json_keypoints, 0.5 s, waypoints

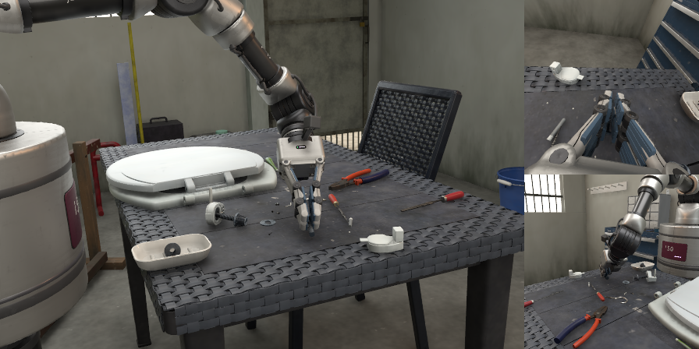R 545 -86 40, -24 -75 -62, -95 30 0, 7. Camera 175 -869 356, 33 90 -27, 93 -36 -5
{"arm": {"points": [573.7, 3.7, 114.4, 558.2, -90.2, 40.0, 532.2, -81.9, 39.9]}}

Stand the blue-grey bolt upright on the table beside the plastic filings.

{"arm": {"points": [574.1, 4.4, 110.3, 554.6, -88.6, 36.4, 535.6, -82.5, 36.4]}}
